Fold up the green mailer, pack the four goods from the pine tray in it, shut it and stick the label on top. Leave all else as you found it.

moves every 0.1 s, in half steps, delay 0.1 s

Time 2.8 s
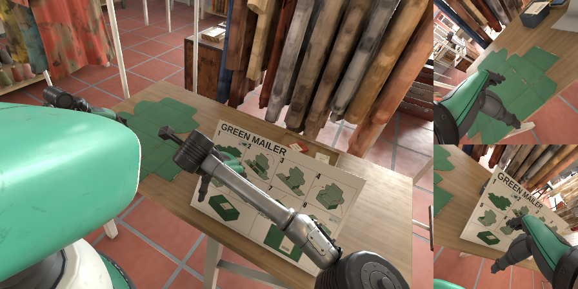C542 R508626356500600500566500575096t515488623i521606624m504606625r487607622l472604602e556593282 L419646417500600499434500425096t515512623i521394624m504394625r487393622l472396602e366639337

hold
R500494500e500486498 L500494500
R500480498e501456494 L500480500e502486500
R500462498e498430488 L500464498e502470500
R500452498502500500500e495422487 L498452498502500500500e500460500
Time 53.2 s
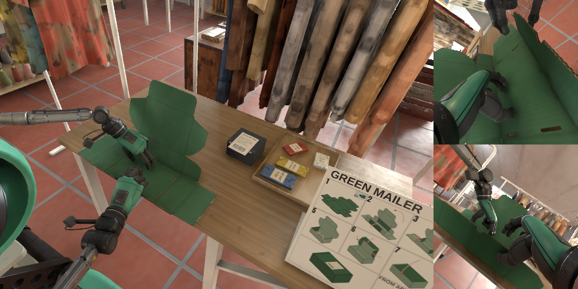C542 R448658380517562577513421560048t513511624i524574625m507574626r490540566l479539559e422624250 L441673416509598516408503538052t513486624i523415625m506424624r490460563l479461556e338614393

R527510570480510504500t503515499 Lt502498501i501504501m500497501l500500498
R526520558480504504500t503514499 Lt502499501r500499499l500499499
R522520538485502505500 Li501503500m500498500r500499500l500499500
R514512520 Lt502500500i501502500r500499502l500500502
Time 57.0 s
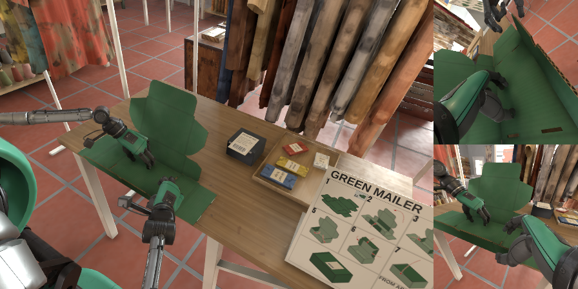C542 R465660371456575550545471584054t515512624i524581625m507581625r490540566l479539559e476603248 L441673416509598516408503538056t513488624i523416625m506418625r491459565l479460558e338614393

R530512455491508535500
R532516446488510533500
R533518434488514529500
R529520431487516525500
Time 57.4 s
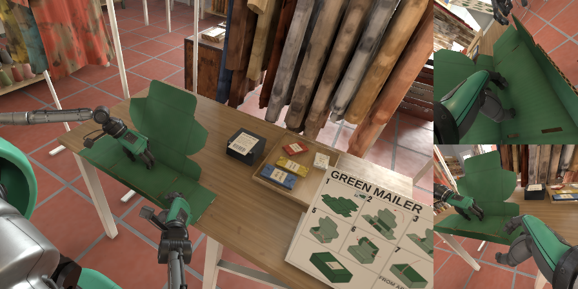C542 R471662360441565548556490582054t515512624i524581625m507581625r490540566l479539559e492583253 L441673416509598516408503538056t513488624i523416625m506418625r491459565l479460558e338614393

R515514456491510516500
hold
hold
hold
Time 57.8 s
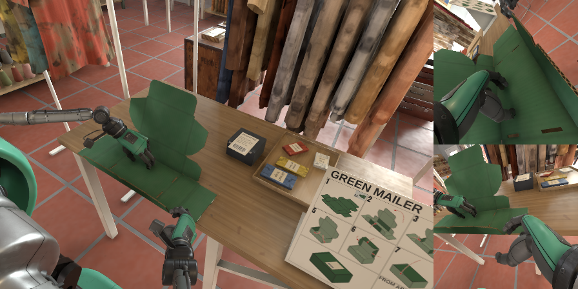C542 R474664351438562549562499578054t515512624i524581625m507581625r490540566l479539559e495574253 L441673416509598516408503538056t513488624i523416625m506418625r491459565l479460558e338614393

hold
hold
R498500502
hold
hold
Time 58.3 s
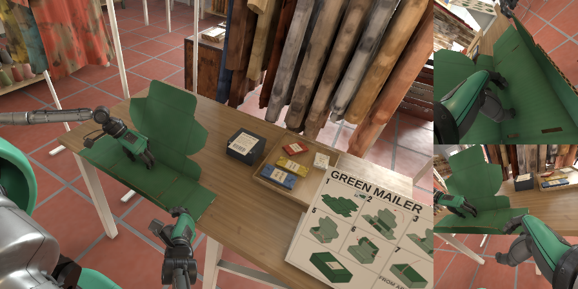C542 R473664352438562549562499579054t515512624i524581625m507581625r490540566l479539559e495574253 L441673416509598516408503538056t513488624i523416625m506418625r491459565l479460558e338614393

hold
R470510504498506498500t500498500i500502500m500502500
R442518504497512496500e472544473
R441516512495512497500t500497500i500503500m500503500e468552472
R464506536e478548490
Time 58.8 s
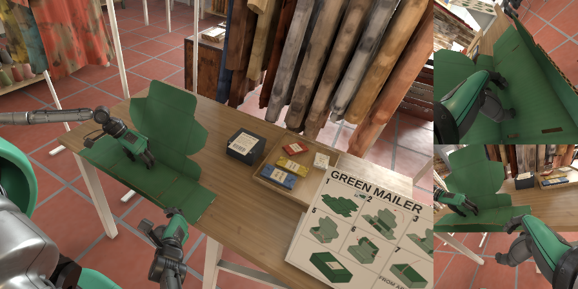C542 R467666352441563551565499576057t515511624i524583625m507583625r490540566l479539559e492578251 L441673416509598515408503538056t513488624i523417625m506418625r491459565l479460558e338614393

R487496558i500501500e494538511
R509490563500496498500e508524527
R518490560502494498500t500506500i500495500m499496500e513518532
R512492557505496495500e506524529
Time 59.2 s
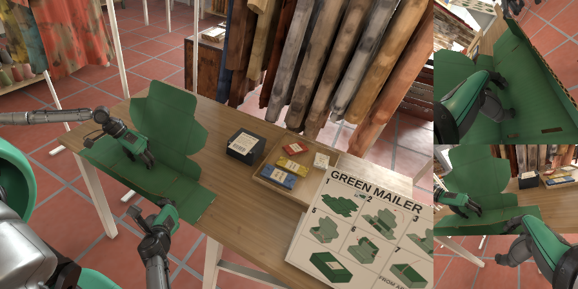C542 R463666362443564551567500575060t515509624i523583625m507584625r490540566l479539559e490587252 L441673416509598516408503538056t513488624i522416625m506418625r491459565l479460558e338614393

R498496549509502492500i501497500m500495500
R487502537516508489500m500499500
R484506530518510486500t501510500i500496500m500496500r500500499l500500499
R484506524514508489500t501522496i499490498m500490498r500500497l500500498
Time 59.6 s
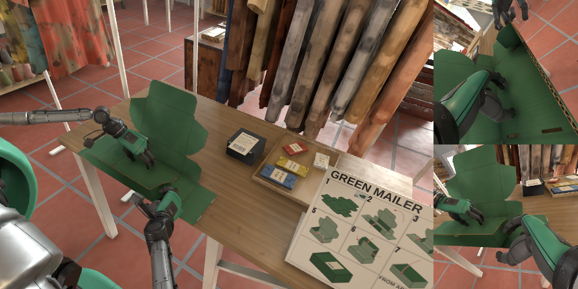C542 R464664371446564555566492575048t515515624i523577625m506580625r490540566l479539559e488595256 L441673416509598516408503538056t513488624i523417625m506418625r491459565l479460558e338614393

R486504523509504494500t503533491i499483497m500483496l501500497
R488506523502496498500t503531489i499482496m500483495r500500497
R490504522496490501500t499487504i501504502m500502503r500500502l500500502
R492500520491488506500t499476506i502510502m500508504r500500502l500500502
